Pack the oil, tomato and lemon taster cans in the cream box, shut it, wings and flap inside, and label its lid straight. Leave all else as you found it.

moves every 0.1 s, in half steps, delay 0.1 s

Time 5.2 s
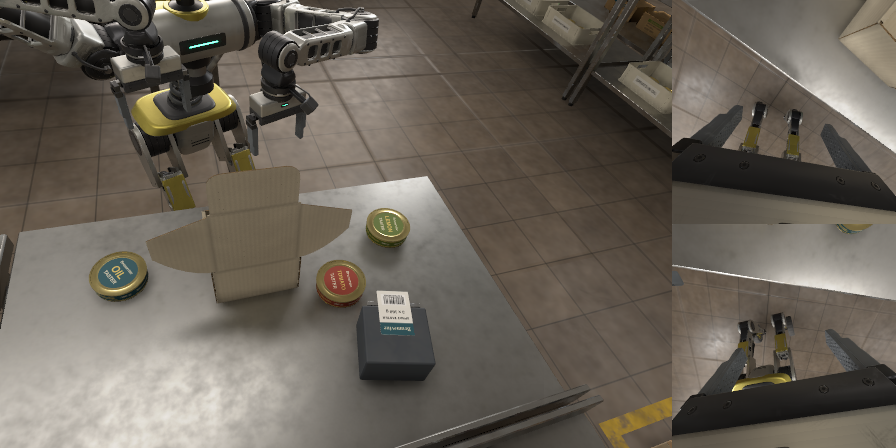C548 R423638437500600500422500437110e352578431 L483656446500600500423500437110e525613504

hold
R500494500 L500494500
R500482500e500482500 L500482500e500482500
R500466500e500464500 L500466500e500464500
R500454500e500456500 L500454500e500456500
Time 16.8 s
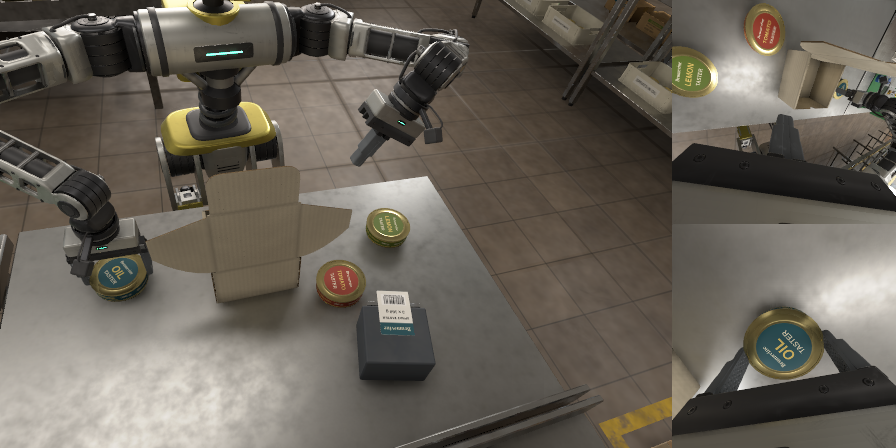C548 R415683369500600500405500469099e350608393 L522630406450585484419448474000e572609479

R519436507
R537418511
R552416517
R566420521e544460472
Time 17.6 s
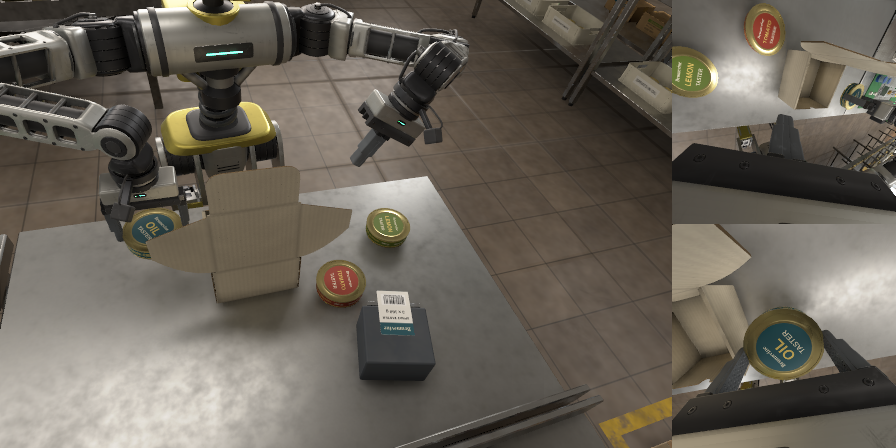C548 R435656375500600500405500469099e364596386 L522630406450585484419448474000e572609479

R598478520
R600488520e598478480
R600490520
R592494519 L500500500
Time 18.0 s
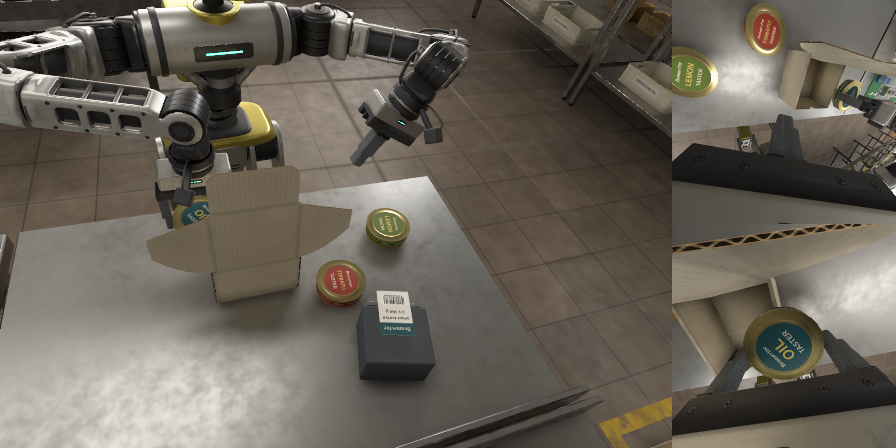C548 R458650381499600500405499469099e384591380 L522630406450585484419448474000e572609479

R583502516
R561514511
R539520508
R518514503
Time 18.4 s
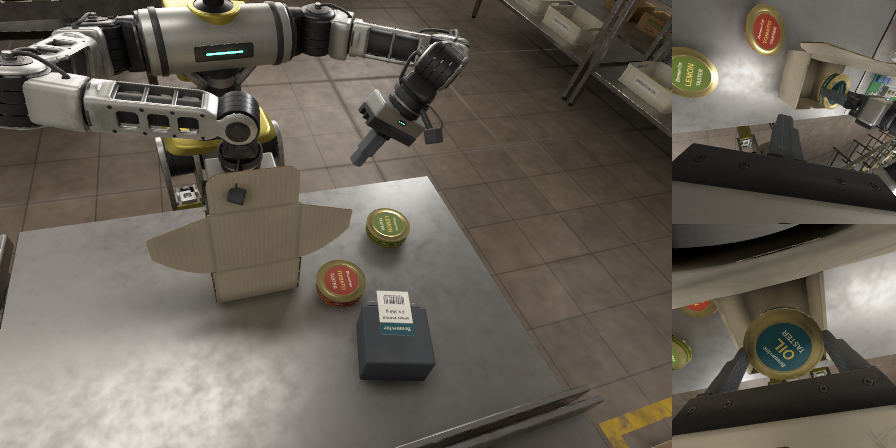C548 R474651384499600500405499469099e402591379 L523630406450585484419448474000e572609479

R504504501
hold
hold
R500526500
R502554500
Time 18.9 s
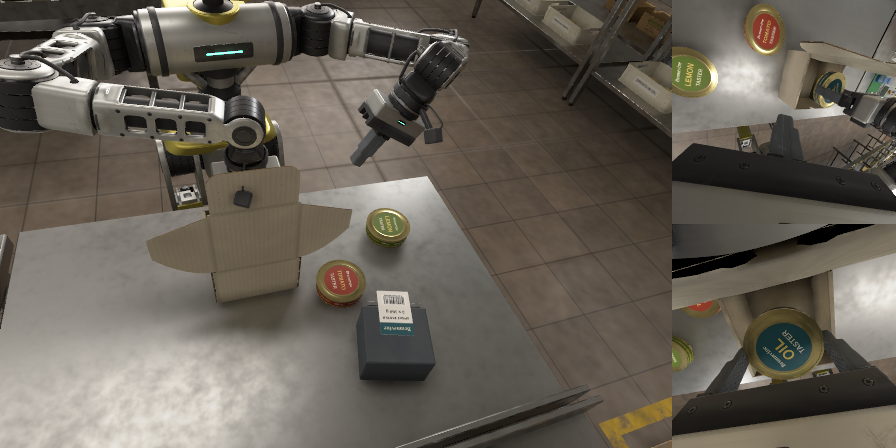C548 R476653384500600500405500469099e404592379 L522630406450585484419448474000e572609479

R502568500e507526495
R500568500
R498568500
R498566500
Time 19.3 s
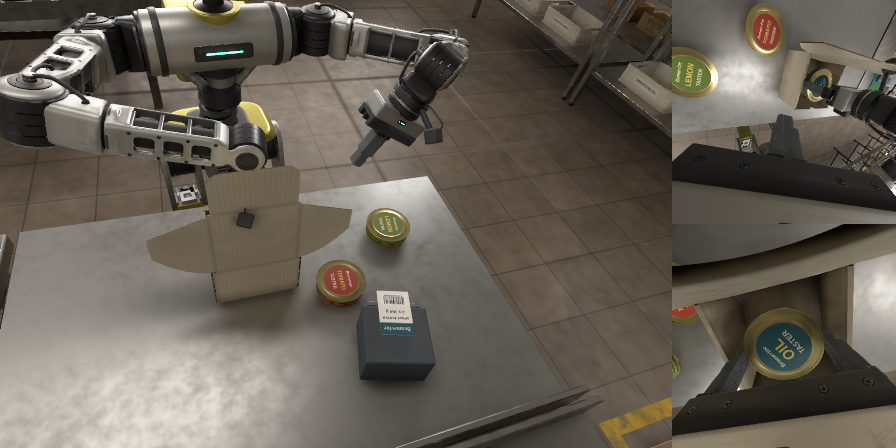C548 R476666384500600500405500469099e406597377 L523630406450585484419448474000e572609479

R500556500
R502542500
R500532500
R500522500
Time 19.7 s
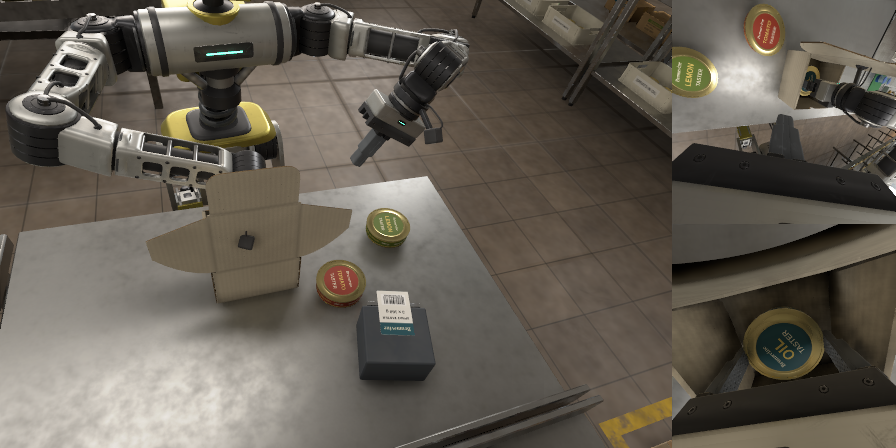C548 R476679384500600500405500469099e407604377 L522630406450585484419448474000e572609479

R500512500
R500504500500500500510
R500500500500500500508
hold
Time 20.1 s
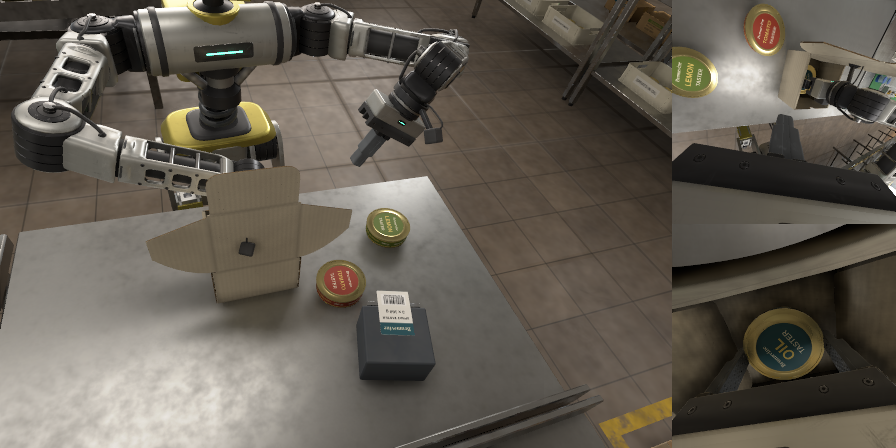C548 R476683384500600500405500469106e408606377 L522630406450585484419448474000e572609479

hold
hold
hold
R500470500 L500522486491506491540
R500438500 L502544472484510482540
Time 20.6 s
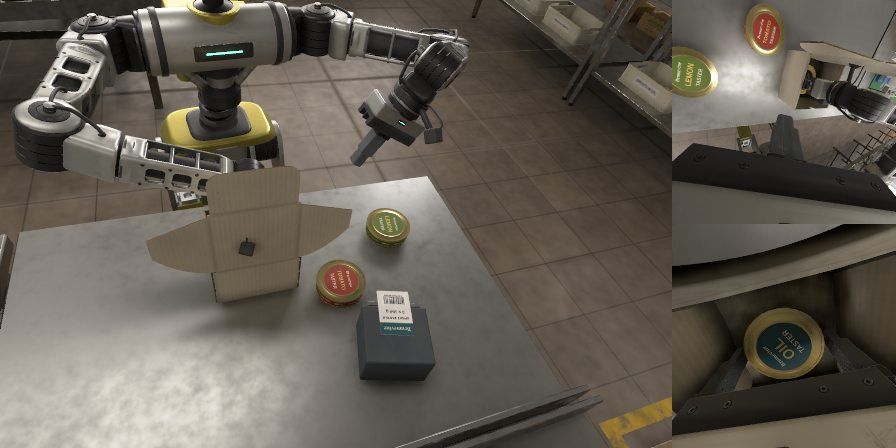C548 R476682384499600500405500469107e408606377 L523631406451586484418448475000e572609479

R498422500 L501554466481512479540
R498418500 L501556464479514479540
R498414500501500496500e481456505 L503556464479514477540
R492414499503500490460e469460506 L503554464479514477530
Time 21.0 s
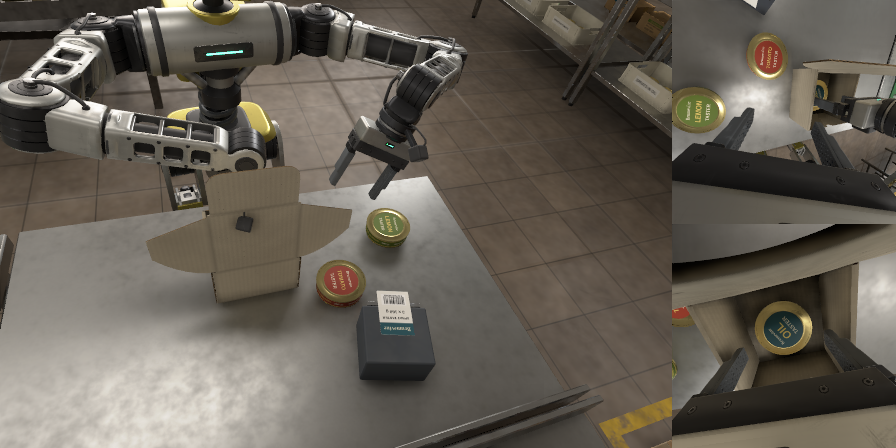C548 R476664384500600500405500469107e405598377 L523643398463589475409460491093e572612476

R466424495506500485460e431472504 L501554464479514477500
R439436489507500479460 L501554462481512479500
R421448485507500477460 L499554462481512479500
R413458486507500477460 L501554464479512477500
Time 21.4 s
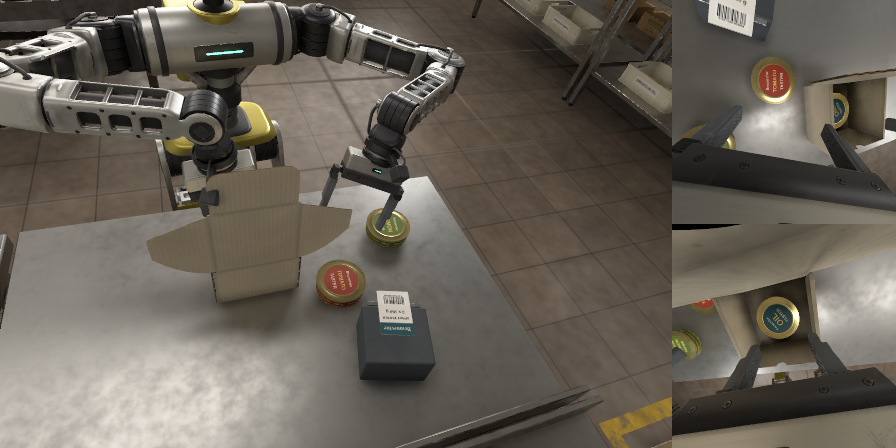C548 R466648382514599504406514469052e390592378 L523655390475590465403475505110e571616473

R411464485509500477463 L501552466479514477500
R409464485509500477500 L501550466479512479500
R409464485509500477500 L500546470482510481500
R411464485507500477500 L499538478486508486500
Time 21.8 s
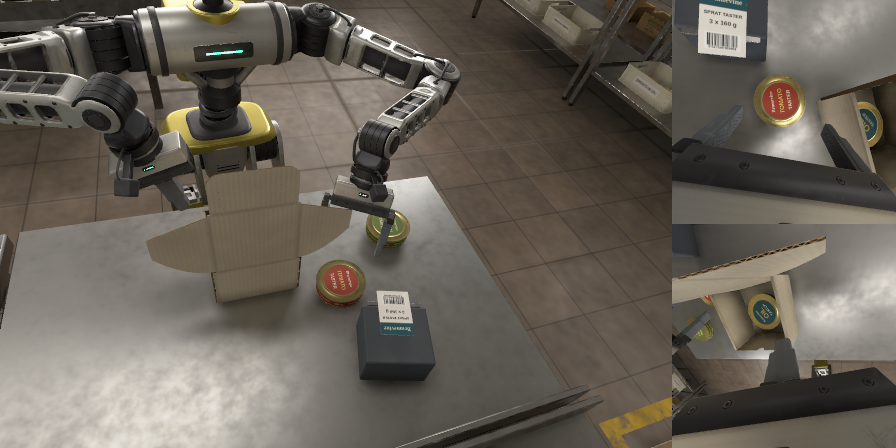C548 R447640379532594510410533471000e362597386 L523667382486587453402494517110e569620470

R417466484507500479500 L500520488491506491500
R427470488507500481500 L500506498
R443476490506500485500
R457482492503500490500
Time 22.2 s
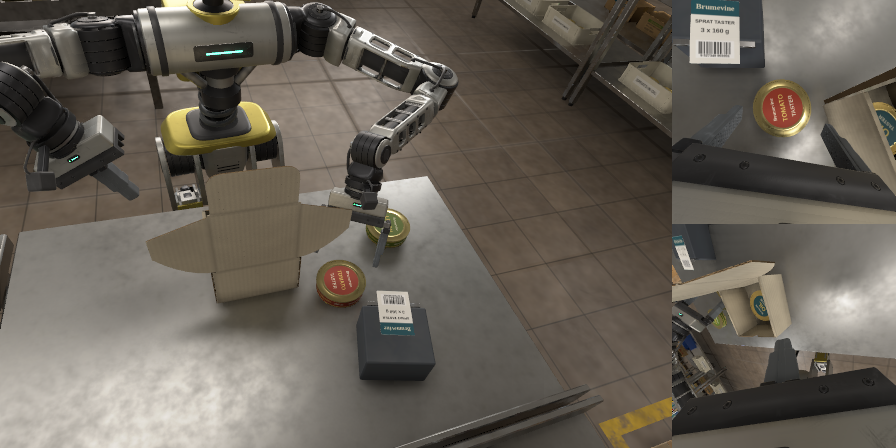C548 R429632376547587515417549473000e344603399 L523670380489585449402500521110e568623469

R477490495503498496500
hold
R500500500500500500500
hold
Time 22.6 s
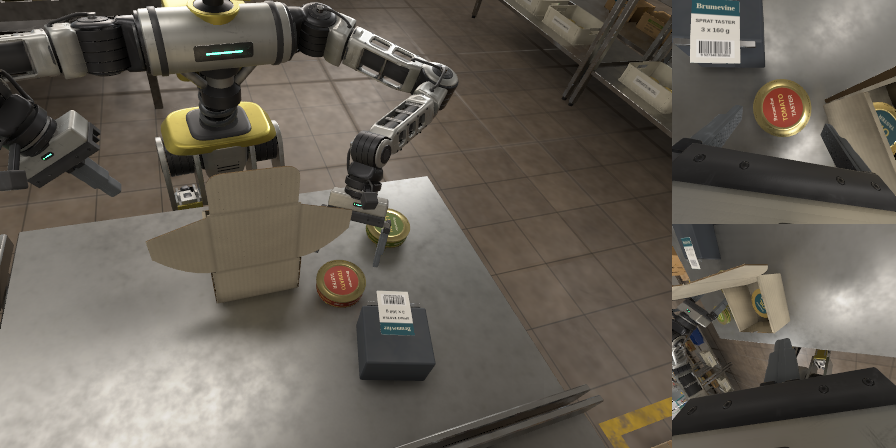C548 R425630375550585516419552473000e340605404 L523670380489585449402500521110e568623469

R500500500
L500504498
L500522488
L497540479
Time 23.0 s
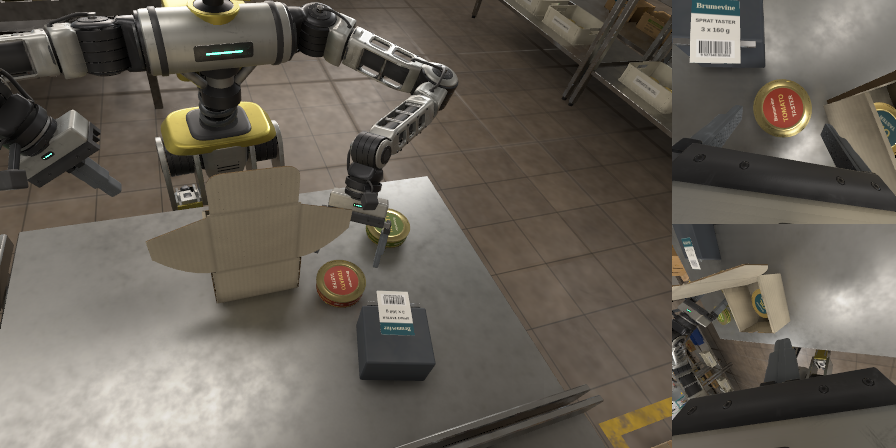C548 R425630375550585516419552473000e340605404 L523671380489585449402500521110e568623469

L495546479
L497542481
L499536482
L496532485
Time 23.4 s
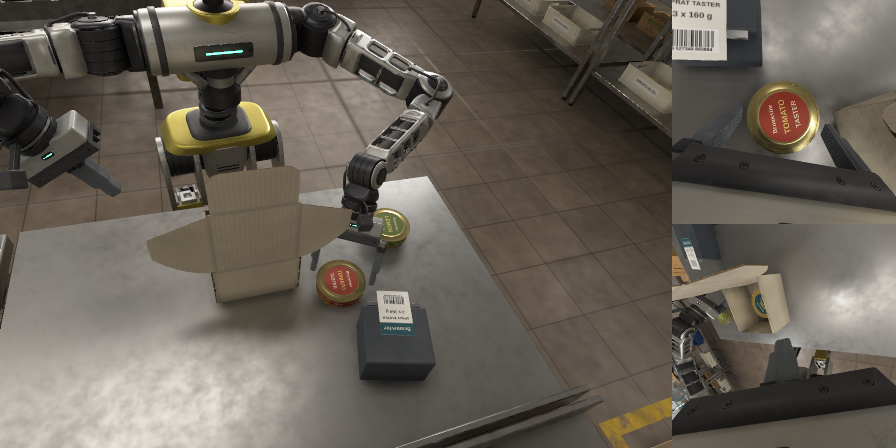C548 R425630375550585516419552473000e340605404 L523681375489585449402500521110e566627465

L497520492
hold
hold
L500500500500500500475
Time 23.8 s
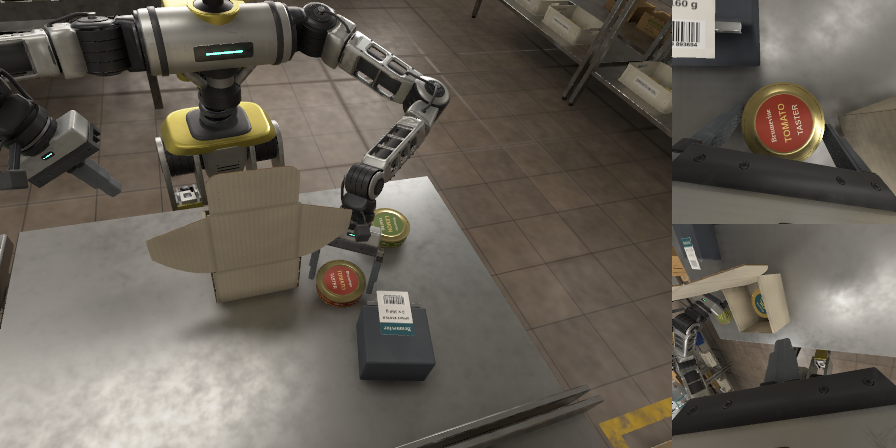C548 R425630375550585516419552473000e340605404 L522684373489585449402500521110e564629463

hold
hold
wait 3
L500470516500490500500
L495442536500480500500
